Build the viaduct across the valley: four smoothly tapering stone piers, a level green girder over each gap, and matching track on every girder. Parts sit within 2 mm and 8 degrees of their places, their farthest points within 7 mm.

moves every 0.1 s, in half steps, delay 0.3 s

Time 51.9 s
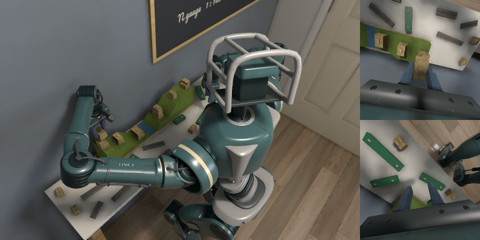C549 R544738494498600500527500404039e619679507 L424718419500600500434500425031e432660344

R563530538500470500500 L564540567e505504573
R543526526502478499500 L562548564502502499500e507514577
R521520513502486499500 L556554558e509520571
R507512505 L545560546e509524560
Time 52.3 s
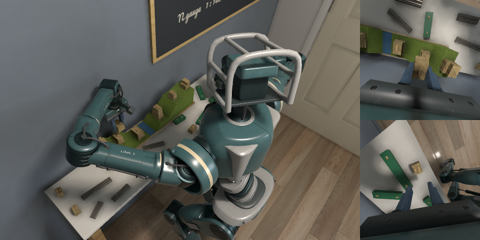C549 R563746505498600500554501416039e639683492 L441726436500600499433499426031e432660364

R501504502500498500500 L530558531
L516546516
L506530506
L501514502
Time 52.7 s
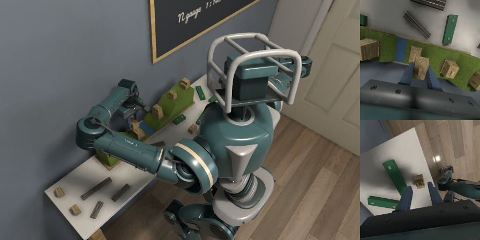C549 R568750508498600500562501421039e641683491 L452739447500600500432500426031e434665378

hold
hold
L500506500
L499514498
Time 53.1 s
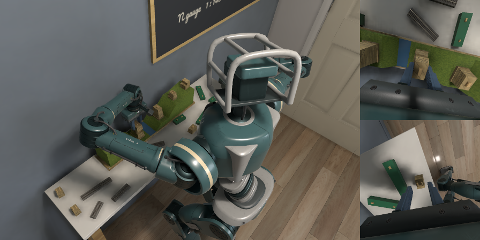C549 R568750508498600500562501422039e641683491 L454744448500600500432500426031e434667379

L499516498
L500514500
L500512500
L500512500
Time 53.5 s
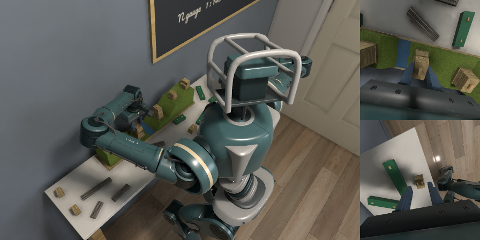C549 R568750508498600500562501421039e641683491 L454746448500600500432500426031e434667379

L500516500
L499520498
L499518498
hold
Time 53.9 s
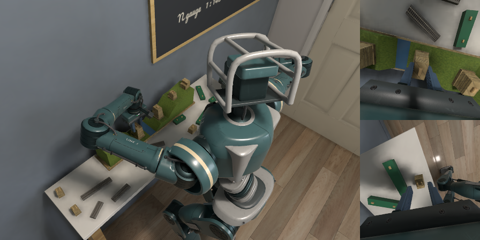C549 R568749508498600500562502421039e641683491 L454748448500600500432500426031e434669380

hold
R498510501 L499508498
R498522501 L500502500497502499516
R500532500 L500500500
R500538500 L500500500500500500500
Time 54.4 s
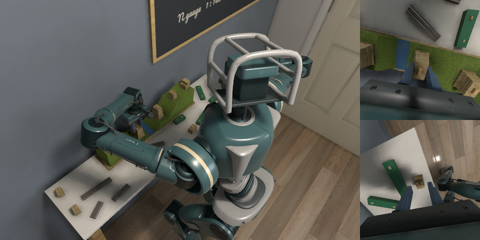C549 R568750508498600500562502421039e641683491 L454748448500600500432500426031e434669380

R500530500
R500520500500500500461 L500498500
L500488500
R500502500 L500472500500498500500
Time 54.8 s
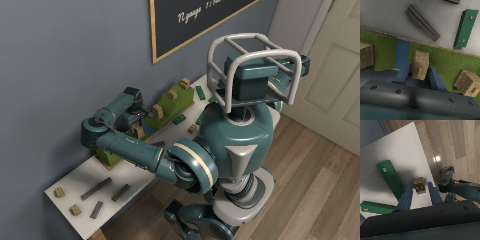C549 R567757508498600500562501421039e639683492 L454748448500600500432500427047e434669380

L498446497500490500500
R500498500 L496424493500480500503e503456482
R500488500 L490408483500474500500
R497474499500504500500 L481404472500470500500
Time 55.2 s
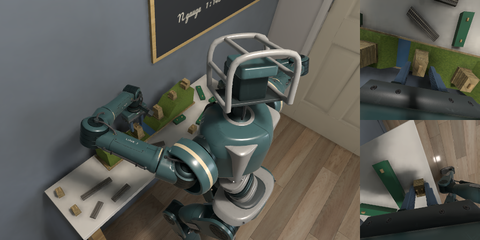C549 R567759508498600500562501421023e639683493 L453744448500600500433500425047e434668379

R489454493500514500500 L469414453500470500500
R476438486500524500500 L457432437499470498500
R455436473499532498500 L448460421499470498500e494486413
R434446462499536498500 L441484414500470500500
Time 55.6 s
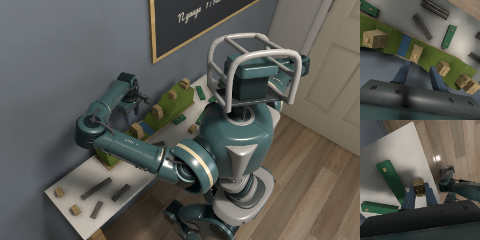C549 R567755508498600500560501420023e639682492 L450724444500600500450500413050e435658373

R423458454500536500500 L438502411498470501500
R419468452500538500500e419480556 L436512412498470501500e500512452
R417476451500538500500e407474555 L435514415500470500500e505522416
R414480455500538500500 L432514417502470499500e508530417
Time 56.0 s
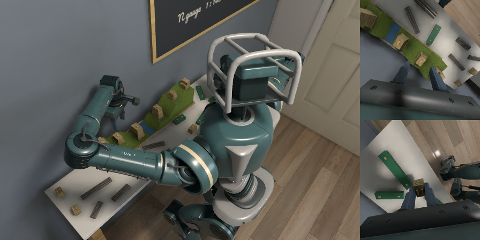C549 R554741500499600500535501407023e629681501 L436717424500600500474500403050e433656349

R412482458498538501500 L427516417500468500500
R411480461498538501500 L424512424498468501500
R410482464500538500500 L423514426498470501500
R407482466501538502500 L419516427500470500500
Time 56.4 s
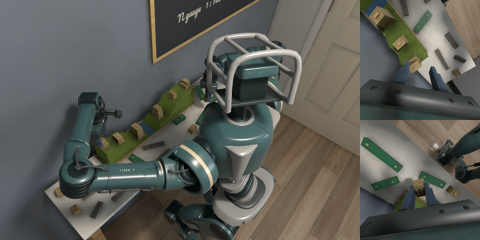C549 R535736490499600500508500400023e607676512 L421720405500600500498500400050e434662331

R406482469501538502500 L416516430500470500500
R406480473499538503500e399478493 L417518435498470501500e506510483
R406482478498538501500 L419528438498470501500e502508492
R405482479500538500500 L422542441501470502500e500510496
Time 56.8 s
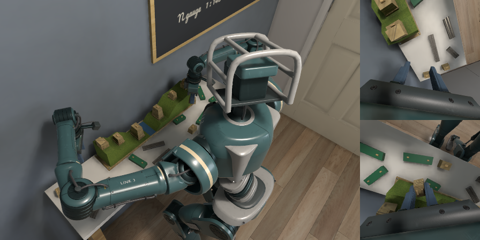C549 R515732482499600500479500402023e582672515 L404723389501600500521500402050e437667322

R403482480501538502500 L433564448500470500500e495520503
R406484480501536502500 L445578460498470501500e493524508
R413490481500534500500 L462584474499472503500e491522512
R424496484501530502500 L479580484501476502500e493518511
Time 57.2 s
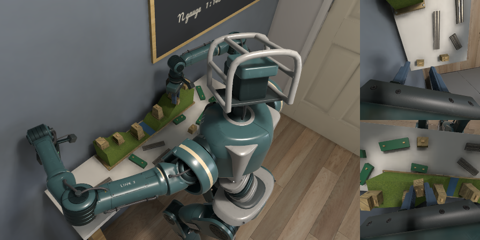C549 R496728477500600499455499411023e566668513 L388731377501600500540500408050e437669321

R450506489501520502500 L492560493500484500500
R476514495499512503500 L497536499500490500500
R493512500 L501514502
R498506501500502500500
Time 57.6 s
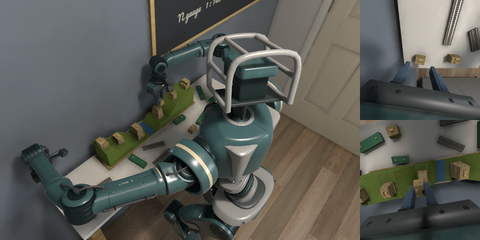C549 R478727473500600500434500425023e546667505 L381749372501600499558499419050e435674324

R500500500
hold
R500500500
R503508501
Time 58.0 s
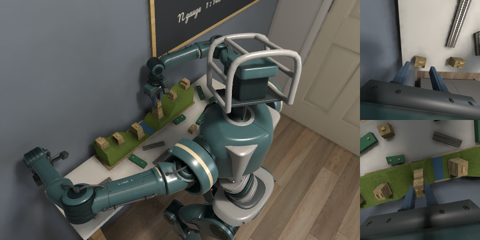C549 R477728473499600499431499427023e546668504 L381751372500600499560499420050e435675324

R503514501
R500516500
R500514500
R500514500
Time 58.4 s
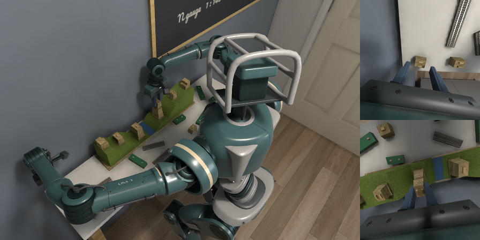C549 R477730473499600499432499427023e546669504 L381751372500600499560499420050e435675324

R502514499
R502516499
R503520501
hold
